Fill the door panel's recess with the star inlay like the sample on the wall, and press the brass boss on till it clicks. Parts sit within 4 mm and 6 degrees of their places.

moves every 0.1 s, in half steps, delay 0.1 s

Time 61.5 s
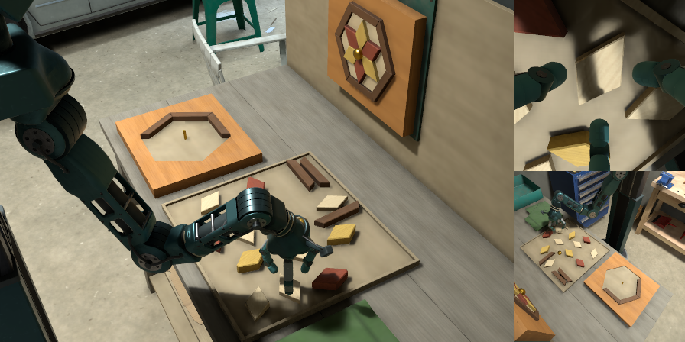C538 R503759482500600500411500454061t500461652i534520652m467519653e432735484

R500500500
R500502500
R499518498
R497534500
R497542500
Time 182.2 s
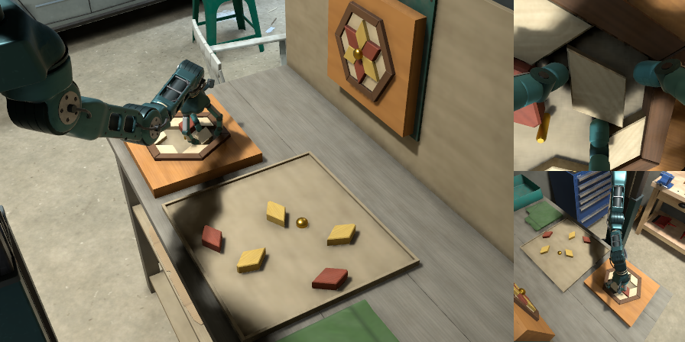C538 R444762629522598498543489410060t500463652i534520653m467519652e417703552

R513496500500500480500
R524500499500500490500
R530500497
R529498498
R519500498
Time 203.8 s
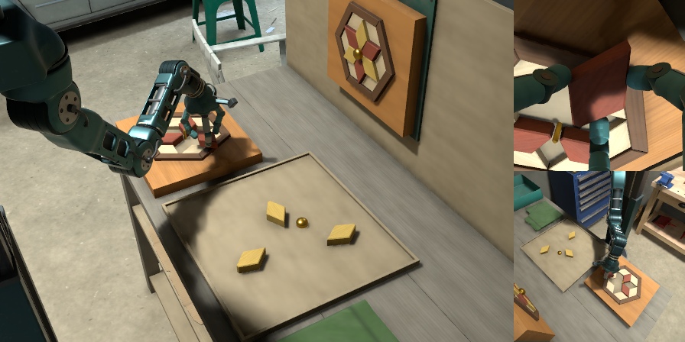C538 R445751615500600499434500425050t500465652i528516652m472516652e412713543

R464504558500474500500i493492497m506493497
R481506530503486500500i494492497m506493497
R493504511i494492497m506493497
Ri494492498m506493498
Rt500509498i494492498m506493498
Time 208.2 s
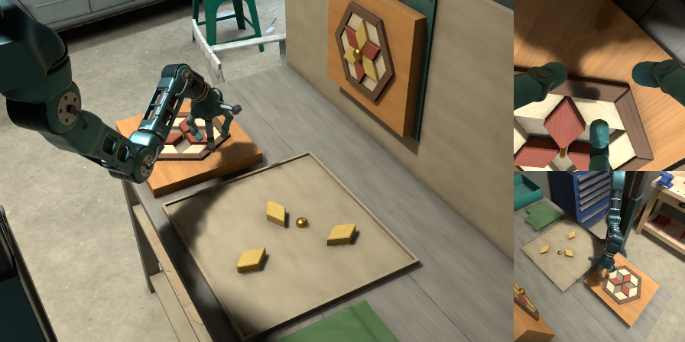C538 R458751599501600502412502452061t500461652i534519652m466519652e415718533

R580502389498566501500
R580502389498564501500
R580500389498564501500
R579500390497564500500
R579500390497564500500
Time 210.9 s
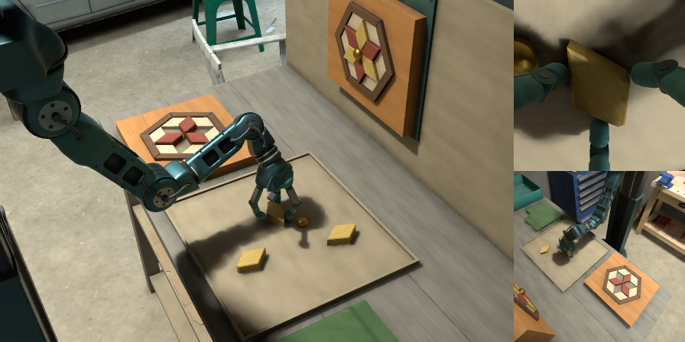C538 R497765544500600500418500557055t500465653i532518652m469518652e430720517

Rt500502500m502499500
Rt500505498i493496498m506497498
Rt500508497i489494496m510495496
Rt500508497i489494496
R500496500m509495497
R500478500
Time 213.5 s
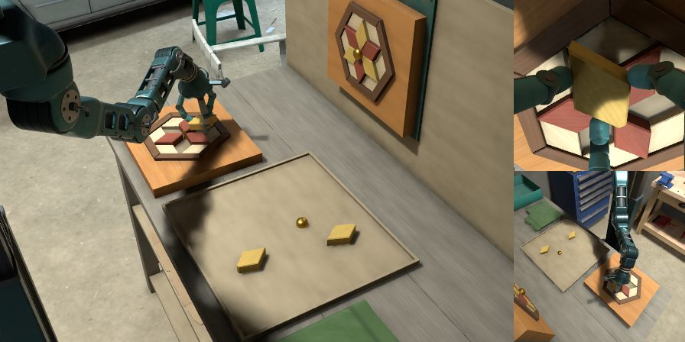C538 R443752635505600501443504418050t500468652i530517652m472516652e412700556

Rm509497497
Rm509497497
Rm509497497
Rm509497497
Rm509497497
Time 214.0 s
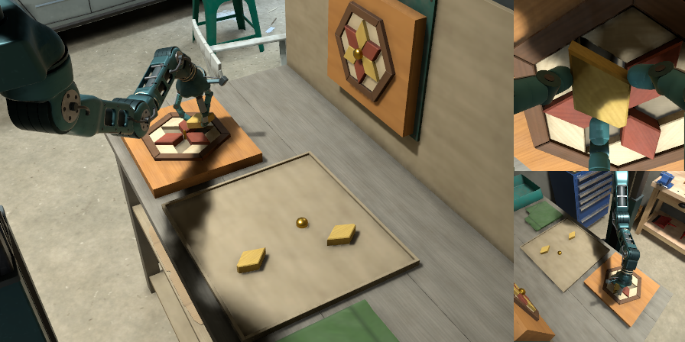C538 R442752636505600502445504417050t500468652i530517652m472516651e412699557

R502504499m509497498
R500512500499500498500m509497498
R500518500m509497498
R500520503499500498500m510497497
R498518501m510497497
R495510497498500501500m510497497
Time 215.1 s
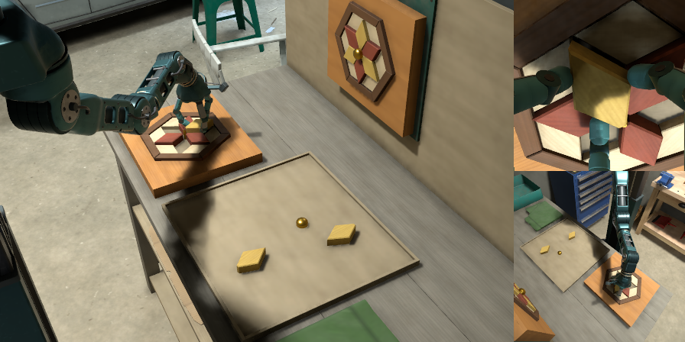C538 R441758636498600497444497417050t500468652i530517652m472516651e415693561

R504500502496500511500m509498498
Rm509498498
R499498498m509498498
Rm510498498
Rt500503499i494496498m505499499
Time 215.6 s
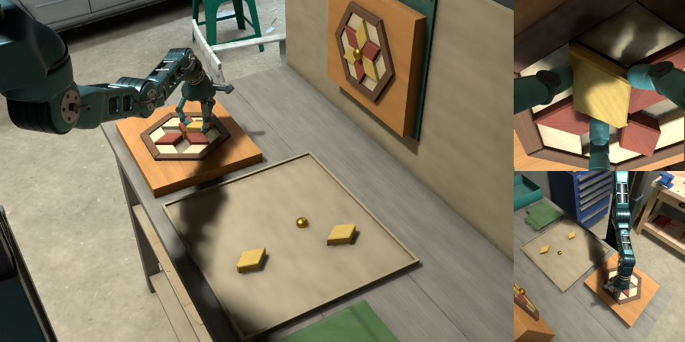C538 R441758636491599494445491417050t500468652i530517652m471517651e417689563

Rt500501500i499500500m500500499
Rt500499500i501500500m499500500
Rt500498500i501501500m499501500
Rt500498500i501501500m498501500
Rt500498500i501501500
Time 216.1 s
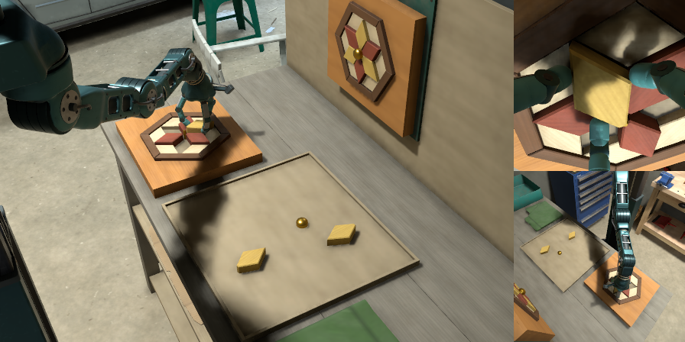C538 R441758636491599494445491417054t500466652i532518652m470517652e417689563

Rt500498500
Rt500497500m498501501
hold
hold
hold
R500484500t500499500i501501500m499501500
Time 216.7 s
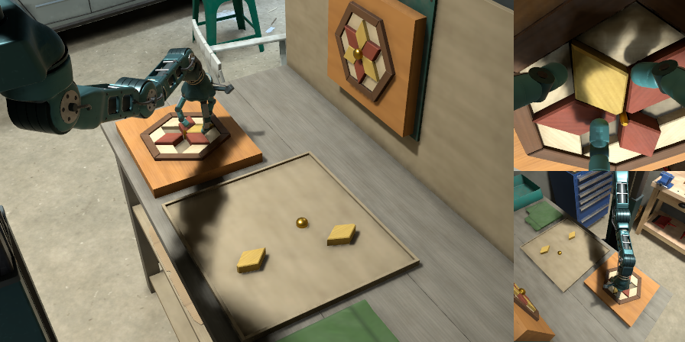C538 R441758636491599494445491417059t500462652i533519652m467519652e417689563

R502468499
R507464492500504500500
R514476482500508500500
R530488461499516498500
R549496439499526498500
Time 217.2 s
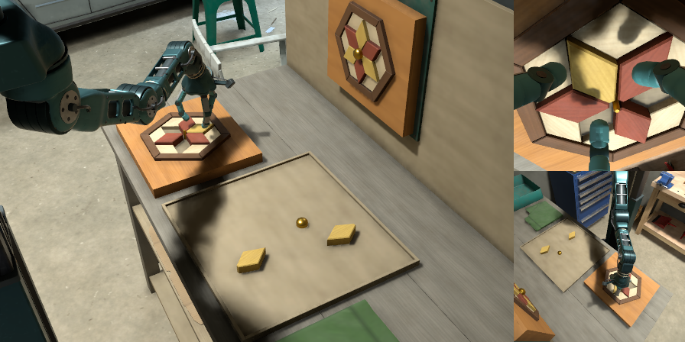C538 R444751633492600495440491420061t500461652i534519652m466520652e417694559

R569500416499536498500
R582500403500544497500
R587500397500546497500
R585500395499546498500
R585500395499546498500
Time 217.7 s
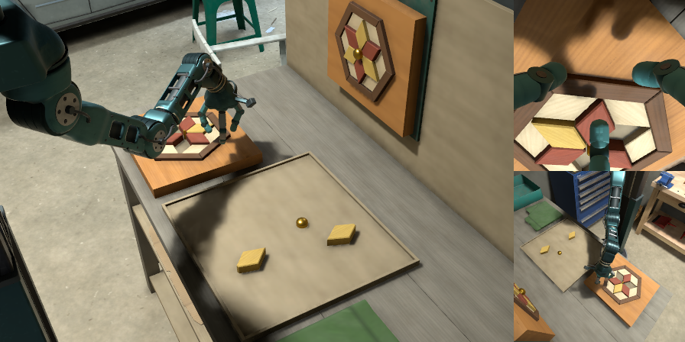C538 R464751608492600499415493447062t500461652i534519652m466520652e423708544

R585500395498548497500
R585500395498546497500
R587500397498546497500
R587500397498546497500
R588500395498546497500
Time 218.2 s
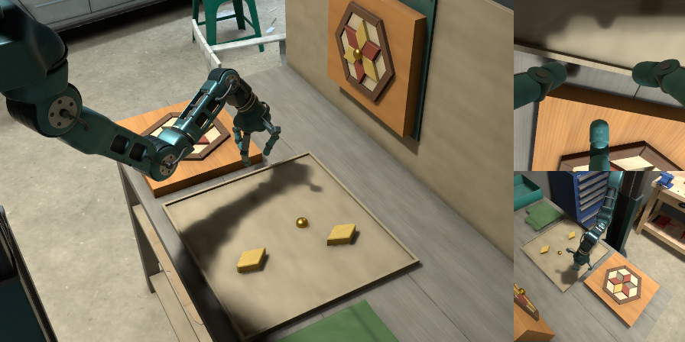C538 R486751582494600501401495487062t500461652i534520652m466520652e430713532

R585500395498546497500
R585500395498546497500
R587500397498546497500
R587500397498548497500
R585500398498548497500
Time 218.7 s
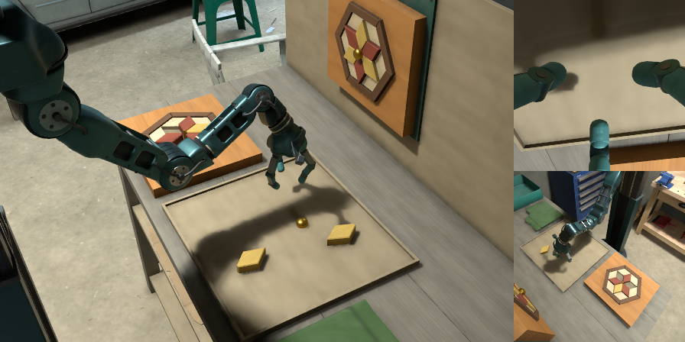C538 R509751554497600501404496528062t500461652i534519652m466520652e441711523

R587498397498546497500
R587498397498546497500
R584500399498544497500
R575504408498540497500
R562510423498534497500
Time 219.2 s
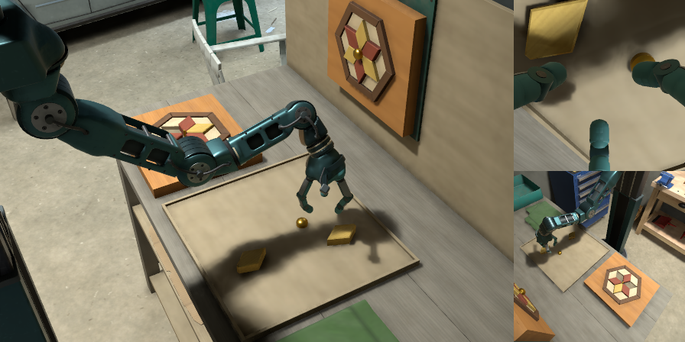C538 R530752529499600501423499564062t500461652i534519652m466520652e456701516

R539522452498522497500
R518530478499510498500
R503524495
hold
hold
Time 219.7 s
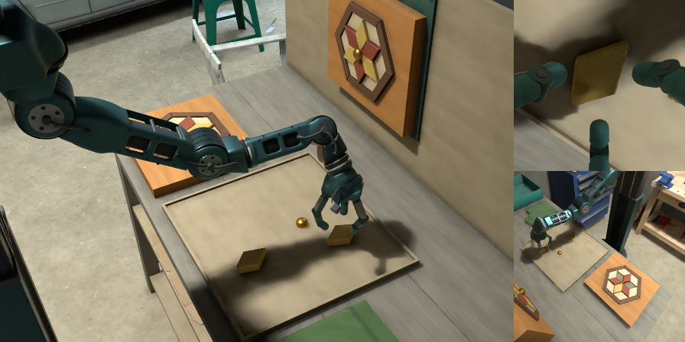C538 R536757522500600500430500571062t500461652i534519652m466520652e461696514

hold
R500518500
R500534500
R500542500500502500500
R501538502
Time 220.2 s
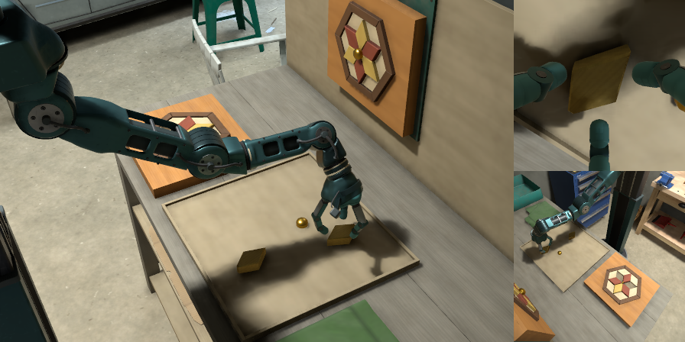C538 R536762522500600500430500571062t500461652i534520652m466520652e461695514

R500524500
R498510501
hold
hold
Rt500504500i496498500m504498500
hold
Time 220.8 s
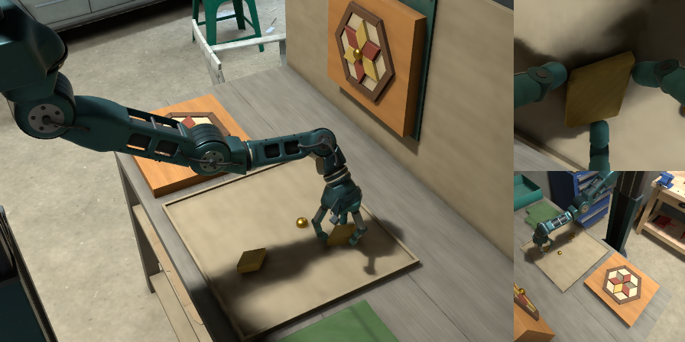C538 R536765522500600500430500572060t500462652i533519652m467519652e462694514

Rt500504500i496498500m504498500
Rt500504500i496498500m504498500
Rt500502500i496498499m504498499
Rt500505499i492496498m508496498
Rt500508497i489494496m511494496
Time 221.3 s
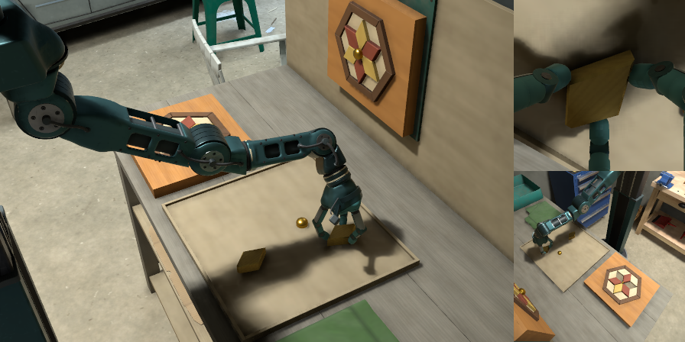C538 R536765522500600500430500572053t500465652i530517652m470517652e462694514

Rt500509497
R500490500i492495497m509495497
R500470500i494496498m508495497
R494450505500498500500i494496498
R482434516500496500500
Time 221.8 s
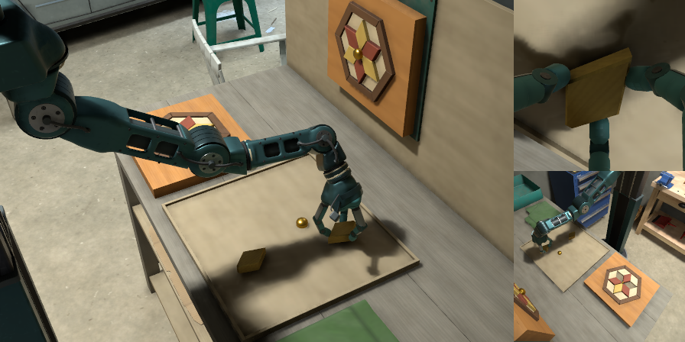C538 R535760522500600500430500571050t500464652i528516651m472516652e461696514

R460440536500492500500i494496498m507494497
R433462560498486501500i494495498m507494497
R409486579500482503500i494495498m507494497
R401494588500480503500i495495499m507494498
R401498591498478501500i495495499m506494498
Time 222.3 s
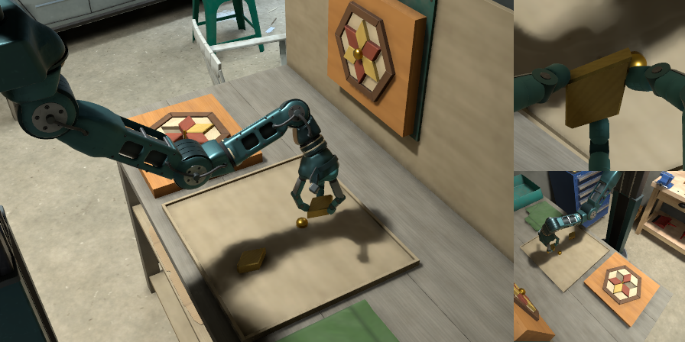C538 R518751538500600500422500562050t500464652i528516651m472516652e447708519

R399500592498478501500i495495498m506493498
R398502590500480503500i495494498m506493498
R399502589500480503500i495494498m506493498
R399500589500478503500i495494498m506493498
R399500589497478502500i495494497m506492497
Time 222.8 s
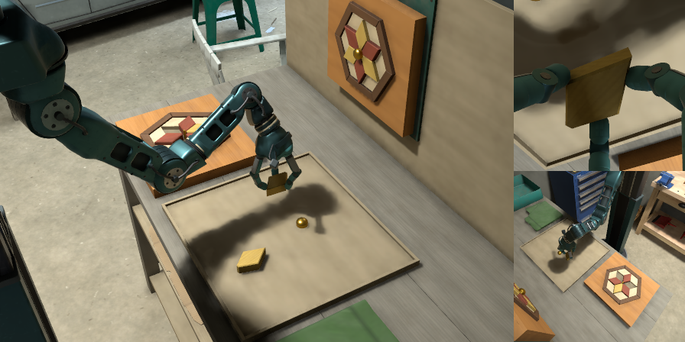C538 R492751561499600498411500546050t500464652i528516652m472516652e431715527

R401500591498480501500i495494498m506492497
R401500591498480501500i496494498m506492497
R399500589500480503500i496494498m505492497
R401500588500480503500i496494498m505492497
R401500588500480503500i496494498m505492498
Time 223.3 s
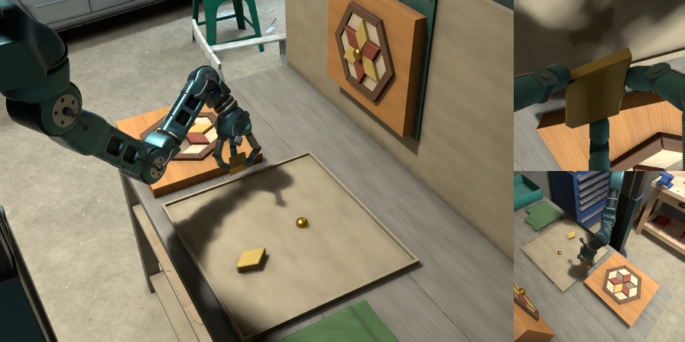C538 R466751584499600496404500529050t500464652i528516651m472516651e419715537

R401500591498478501500i496494498m505492498
R401498591500478500500i496494498m505492498
R401500591500480500500t500510497i496494498m505492498
R403500586500480500500i497494499m505492498
R409498579498482501500i497494499m505492498
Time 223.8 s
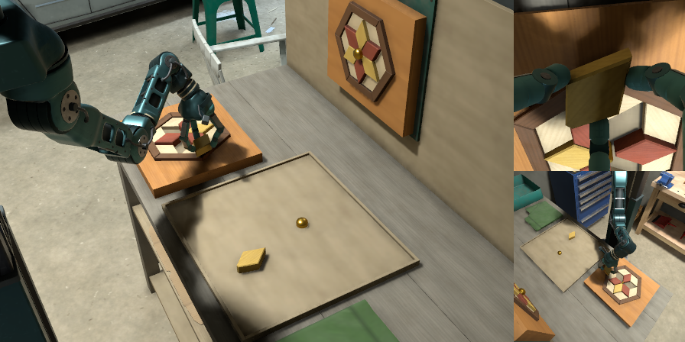C538 R441751607500600495401501511050t500465652i528516651m472516652e408708549

R428500564501486502500i497494498m505491498
R454506541501490502500i497493498m505491498
R476508521t500509497i497493498m505491498
Ri497493499m504491498
R498500501i497493499m504492498
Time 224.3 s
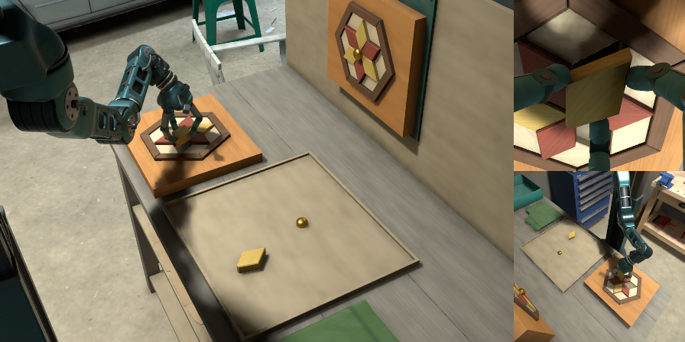C538 R429752617500600495400500503050t500465652i528516651m472516652e403703556

Ri497493499m504492498
Ri497493499m504492498
R500504497502494499500t500510497i497493498m504492498
R498512494502486496500i497493498m504492498
R497518492501484494500i497493498m504492498
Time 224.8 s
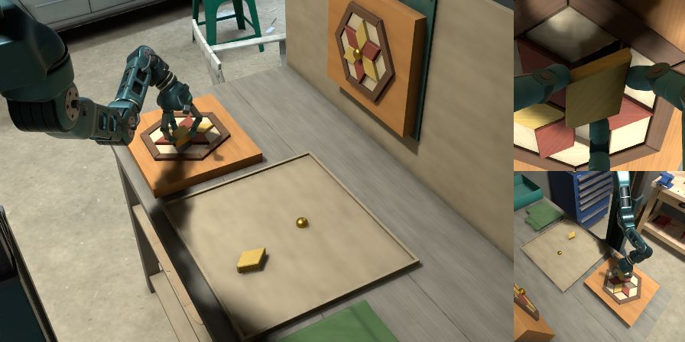C538 R429754617501600496400501499050t500465652i528516652m472516652e402705554

R498520497t500509498i498493499m504492498
R498518501i498493499m504492498
R501510507501500502500i498493499m504492498
R502504509506500501500t500510497i497493498m504492498
R502500506510500500500i497493498m504492498
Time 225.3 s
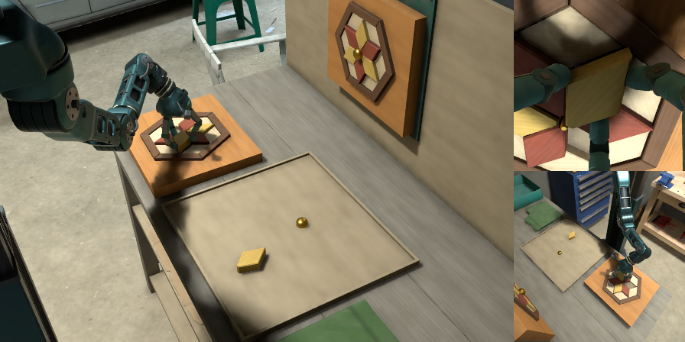C538 R429757617502600497400502495051t500465652i528516652m472516652e402706553

R499504498514500499500i497493498m504492498
R498506494522500498500i498493498m504492498
R499506493522500498500i498493499m504492498
Ri498493499m504492498
Ri498493499m504492498
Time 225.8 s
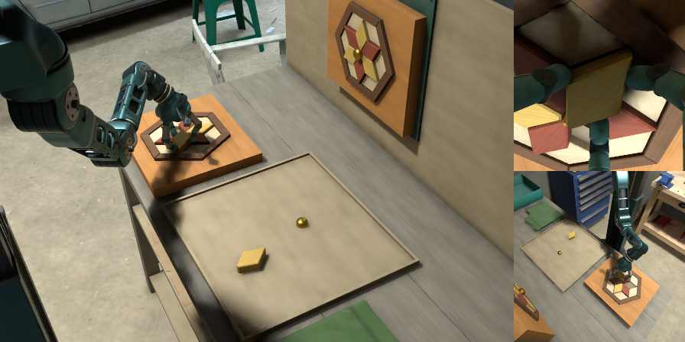C538 R429758617503599511400504495051t500465652i528516652m472516652e401713545

Ri497493498m504492498
Ri497493498m504492498
Rt500505499i499496499m502496499
Rt500501500i500500501m501500500
Rt500499500i501501500m499500500
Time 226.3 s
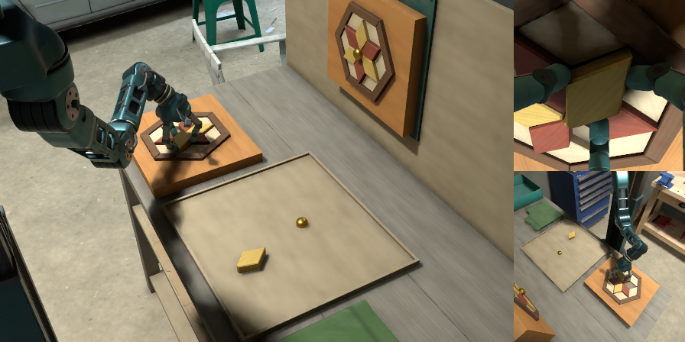C538 R429758617503599511400504495052t500464652i528516652m471517652e401713545

Rt500499500i502501500m499501500
R500500500t500499500m498501500
hold
Ri502501500m498501500
Ri503501500m498501500
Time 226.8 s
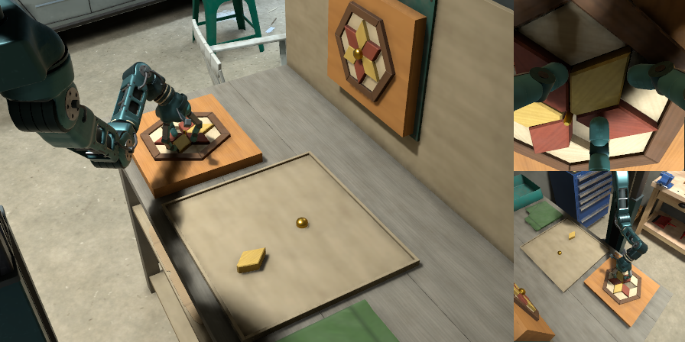C538 R429758617503599511400504495057t500462652i531518652m469518652e401713545

Rm498501500
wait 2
R500482500t500499500i501501500m499501500
R500466497
R504464489500502500500
R511474476500506500500
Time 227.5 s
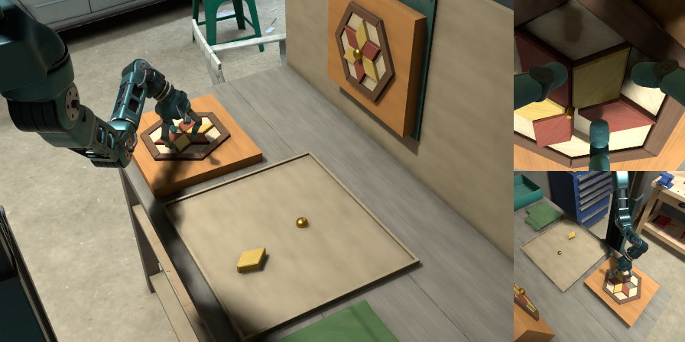C538 R429754617504599511400504495061t500462652i533519652m467519652e401713546

R523486449498512501500
R538494422497518500500
R548502396496522501500
R554502381496526501500
R559500375496528501500
